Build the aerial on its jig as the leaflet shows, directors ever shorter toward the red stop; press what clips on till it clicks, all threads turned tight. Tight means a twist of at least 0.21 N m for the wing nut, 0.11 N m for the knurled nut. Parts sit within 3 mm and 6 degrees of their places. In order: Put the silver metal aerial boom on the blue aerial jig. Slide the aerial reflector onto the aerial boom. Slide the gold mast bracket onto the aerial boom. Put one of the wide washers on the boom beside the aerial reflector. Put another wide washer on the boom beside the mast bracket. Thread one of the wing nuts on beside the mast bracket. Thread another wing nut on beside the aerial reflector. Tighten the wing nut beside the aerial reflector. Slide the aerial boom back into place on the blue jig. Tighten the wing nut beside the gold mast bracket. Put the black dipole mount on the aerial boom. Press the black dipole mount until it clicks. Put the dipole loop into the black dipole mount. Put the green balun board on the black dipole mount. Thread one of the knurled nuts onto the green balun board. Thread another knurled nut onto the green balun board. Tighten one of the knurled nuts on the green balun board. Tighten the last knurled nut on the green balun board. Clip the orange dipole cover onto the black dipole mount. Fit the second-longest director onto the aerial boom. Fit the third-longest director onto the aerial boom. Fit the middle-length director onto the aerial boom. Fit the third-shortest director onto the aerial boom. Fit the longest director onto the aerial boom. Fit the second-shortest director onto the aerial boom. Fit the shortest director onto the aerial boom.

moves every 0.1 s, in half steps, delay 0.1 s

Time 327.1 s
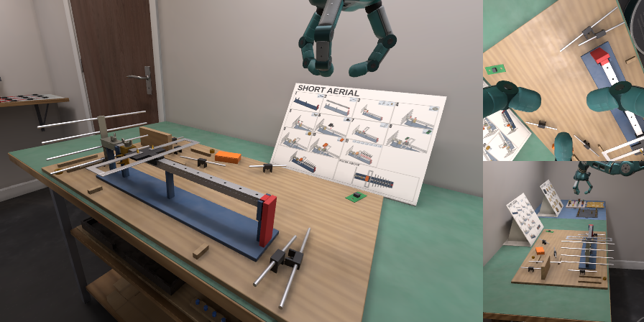C522 R536502344501600500400501504049t500468636i528516636m472516637e464454307

R545472458500480500500
R524486478500490500500
R507496493
hold
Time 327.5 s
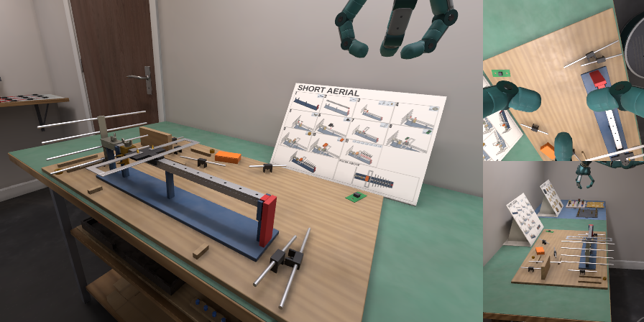C522 R546496334500600500401500489049t500468636i528516636m472516637e471445301

hold
hold
hold
B503500500
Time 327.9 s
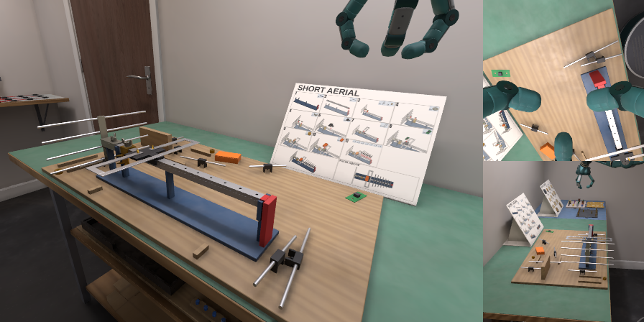C522 R546496334500600500401500489049t500468636i528516636m472516637e471445301

B513500500
B527500500
B541500500
B551500500
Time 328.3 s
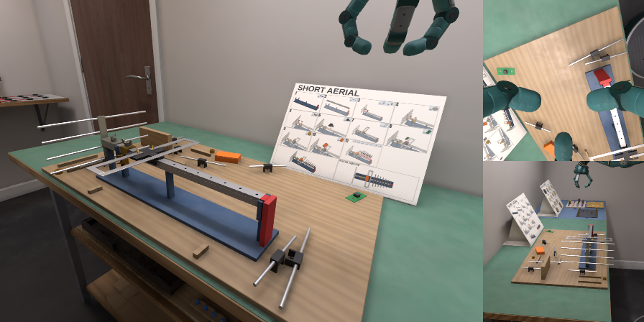C522 R549495339501600501401501489049t500468636i528516636m472516637e474445305

B559500500
B563500500
B564500500
B560500500
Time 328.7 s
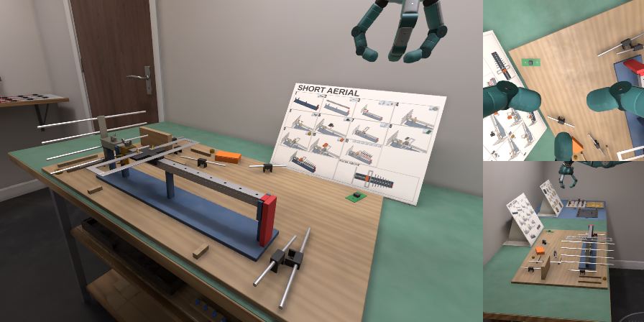C522 R564496361500600500401500489049t500468636i528516636m472516637e487445325

B554500500
B543500500
B531500500
B516500500
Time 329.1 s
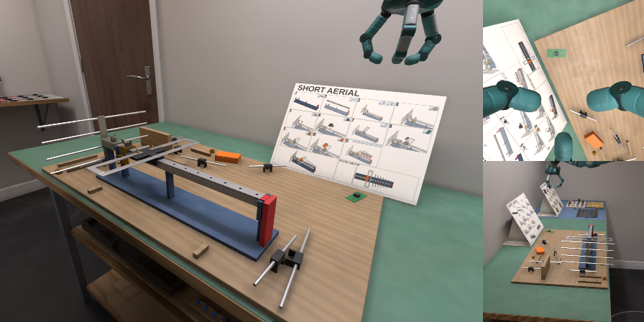C522 R576497379500600500401500489049t500468636i528516636m472516637e499445344

hold
hold
hold
hold
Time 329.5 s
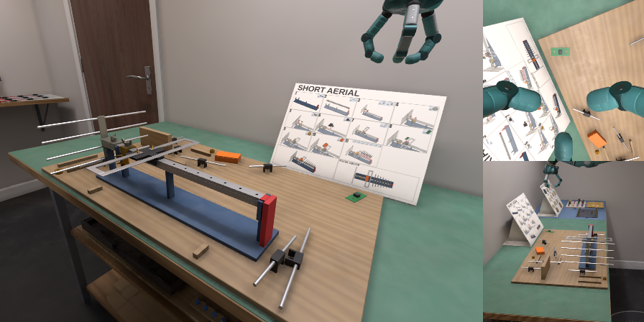C522 R577496380500600500401500489049t500468636i528516636m472516637e502445347

hold
hold
hold
hold
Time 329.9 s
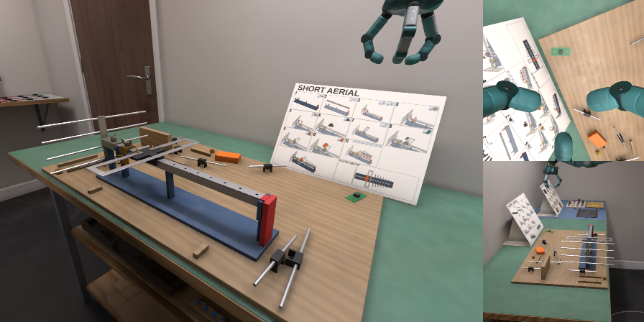C522 R577496381500600500401500489049t500468636i528516636m472516637e502445347

hold
R499502498
R501510502e500508500
R501520502e500518500
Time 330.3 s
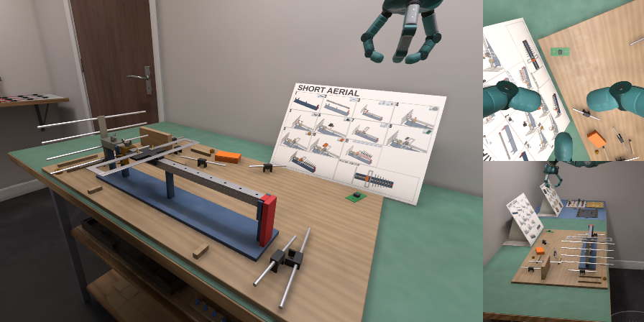C522 R577497380500600500401500489049t500468636i528516636m472516637e502446347

R501526502e500526500
R500532500e500534500
R499538498e500542500
R499546498e500546500
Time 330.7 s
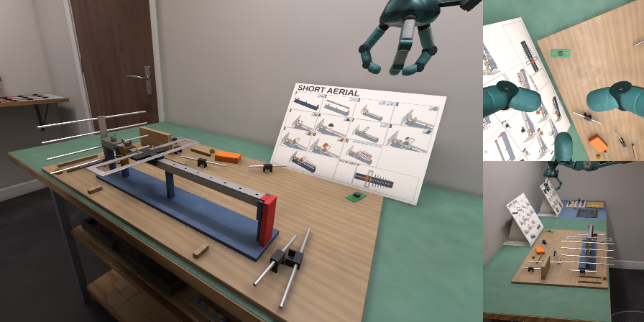C522 R577503380500600500401500489049t500468636i528516636m472516637e502451347

R500556500e500546500
R501554502e500544500
R498550501e500544500
R498538501e500540500
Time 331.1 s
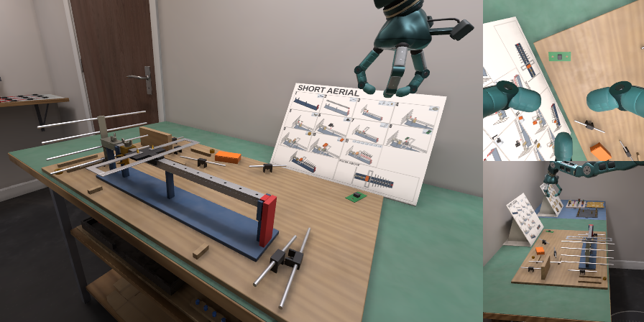C522 R577515380500600500401500489049t500468636i528516636m472516637e502462347

R500536500e500538500
R500540500e500540500
R500538500e500540500
R500540500e500542500
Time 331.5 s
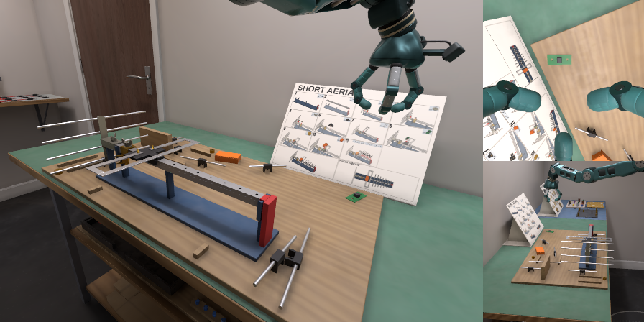C522 R577522380500600500401500489049t500468636i528516636m472516637e502468347

R500540500e500542500
R500540500e500542500
R500542500e500544500
R500546500e500546500
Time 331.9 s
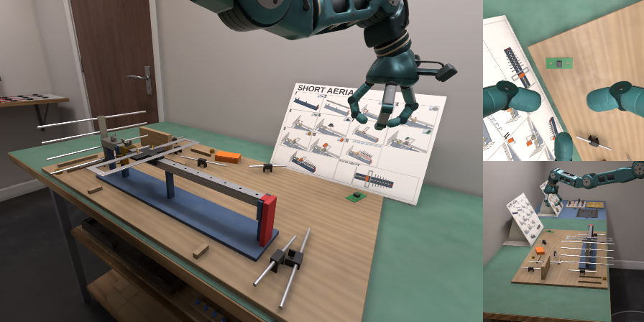C522 R577531380500600500401500489049t500468636i528516636m472516637e502479347

R500548500e500546500
R500544500e500546500
R500544500e500546500
R498544501e500546500
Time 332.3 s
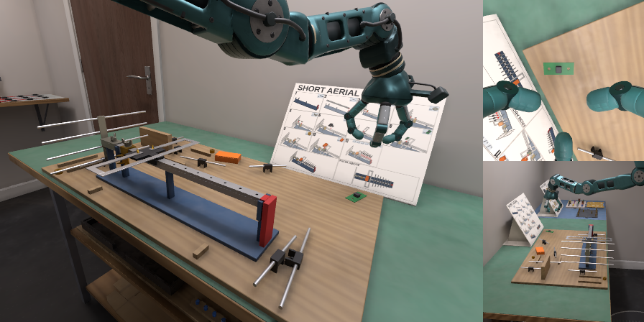C522 R577540380500600500401500489049t500468636i528516636m472516637e502487347

R498546501e500544500
R500542500e500542500
R500542500e500542500
R500540500e500542500
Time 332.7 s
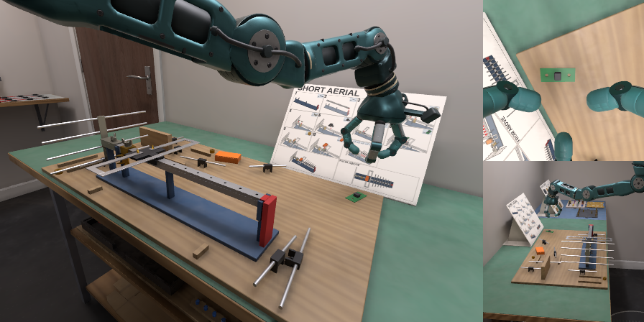C522 R577549380500600500401500489049t500468636i528516636m472516637e502496347

R500544500e500542500
R500542500e500542500
R500544500e500544500
R500542500e500544500
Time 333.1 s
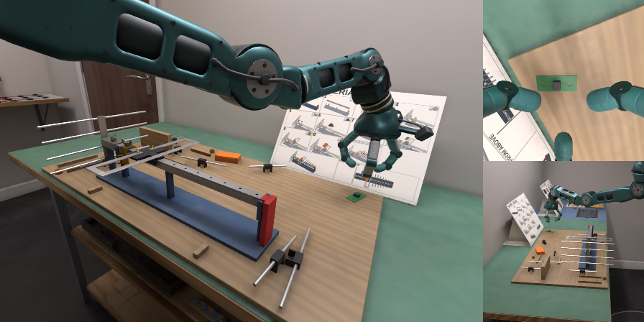C522 R577558380500600500401500489049t500468636i528516636m472516637e502505347

R500542500e500544500
R500540500e500544500
R500538500e500544500
R500532500e500540500
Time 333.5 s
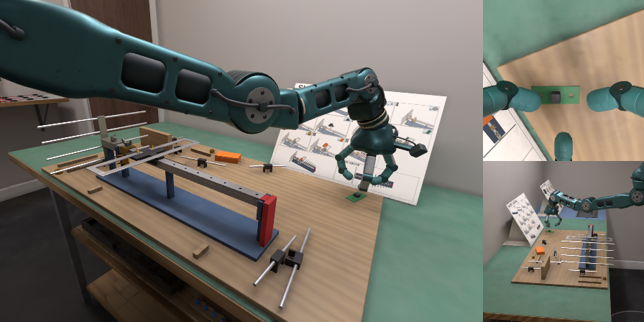C522 R577567380500600500401500489049t500468636i528516636m472516637e502514347

R500522500e500528500
R500512500e500516500
hold
hold
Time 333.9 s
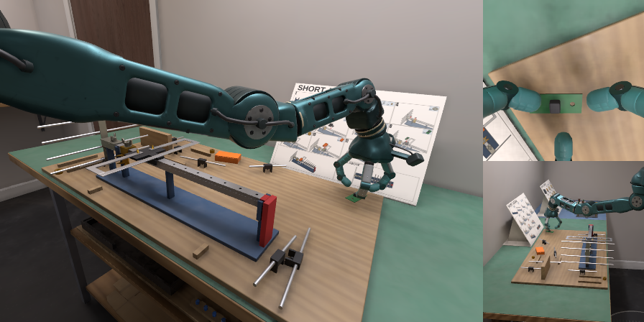C522 R577571380500600500401500489049t500468636i528516636m472516637e502520347

hold
hold
R504512502
R507520503
R505522504
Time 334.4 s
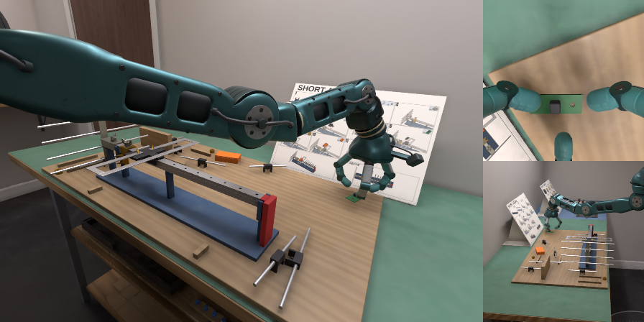C522 R577572380500600500401500489049t500468636i528516636m472516637e502518347

R501520502
R498518501
R500518500
hold
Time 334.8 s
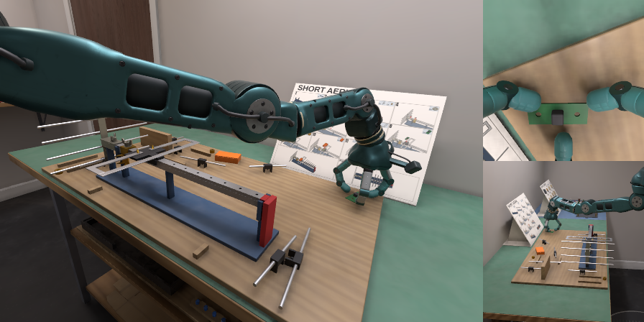C522 R578576381500600500401500489049t500468636i528516636m472516637e502518347

R500504500
hold
Rt500504500i495497500m504498500
hold
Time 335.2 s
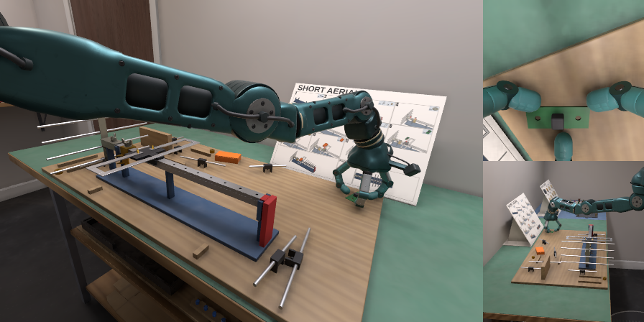C522 R578577381500600500401500489048t500468636i528516636m472516636e502518347

Rm504498500
Rt500505500i496498500m504498500
Ri496498500m504498500
Ri496498500m504498500
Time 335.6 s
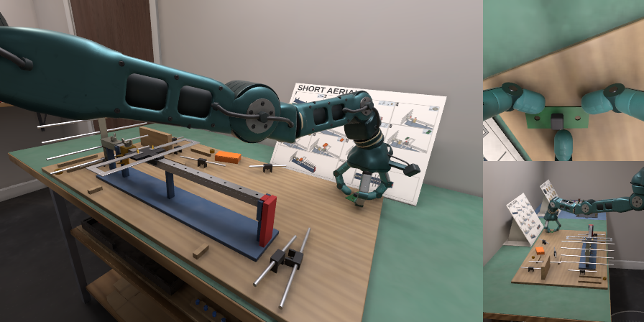C522 R578577381500600500401500489039t500473636i523514636m476514636e502518347

Rt500503500i496498500m504498500
Rt500498500i496498500m500500501
Ri496497500
Rt500499500i499500500m501500500
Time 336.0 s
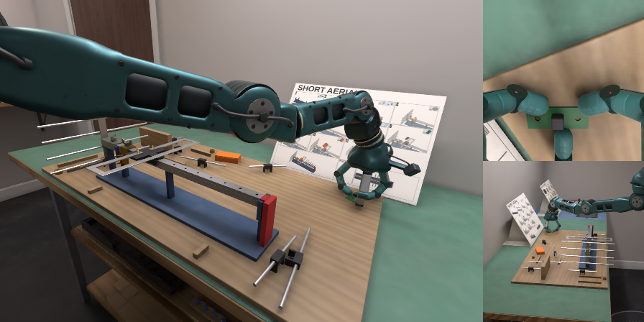C522 R578577381500600500401500489033t500475636i521512637m478513637e502518347

Rt500503499i498499498m504498498
Rt500505498i495497497m506496497
Rt500506498i493496496m508495496
Rt500505498
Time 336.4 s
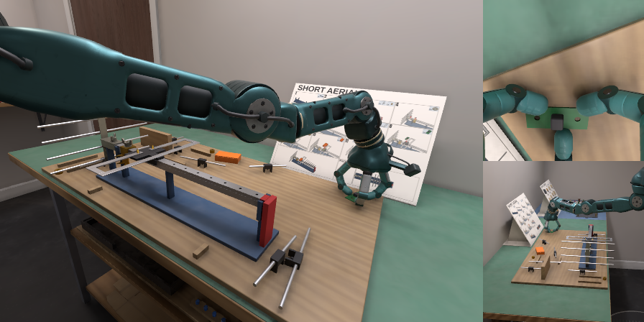C522 R578577381500600500401500489033t500475636i520511636m477513636e502518347

hold
hold
R499502503
R499496503e500494500
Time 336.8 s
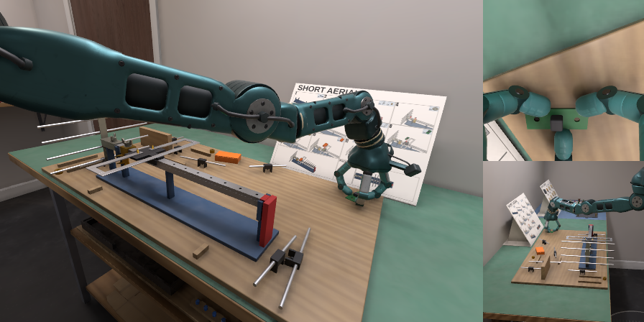C522 R578577381500600500401500489031t500477636i519511636m477513637e502518347

R499486503e498486501
R500474500e499476498
R499462498e499466498
R499454498e499460498
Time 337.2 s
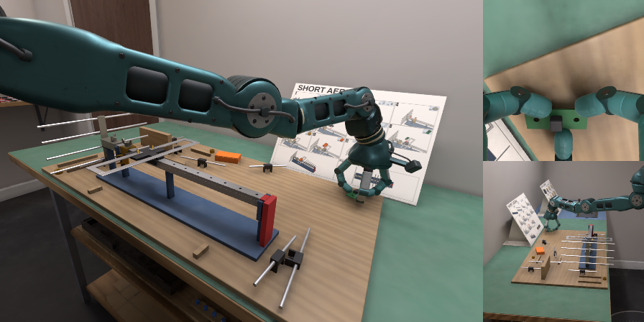C522 R578574381500600500401500489030t500479635i518511636m476514637e502515347

R500448500e500458500
R500454500e500460500
R500456500e500460500
R500458500e500460500
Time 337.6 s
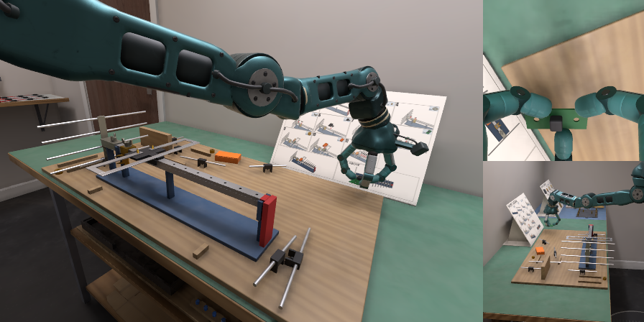C522 R578563381500600500401500489030t500479635i518511636m476514637e502505347

R500464500e500462500
R500464500e500464500
R500466500e500466500
R500466500e500466500
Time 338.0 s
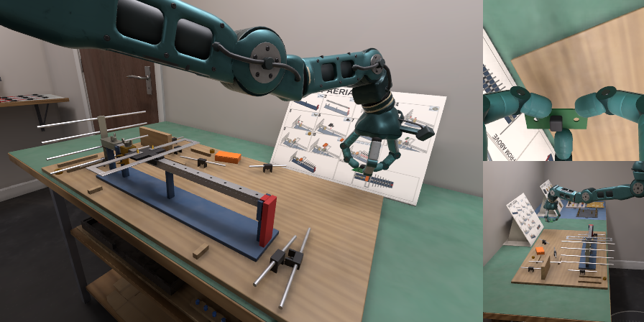C522 R578555381500600500401500489030t500479635i518511636m476514637e502497347

R500466500e500464500
R500466500e500466500
R500468500e500468500
R498468501e499470498
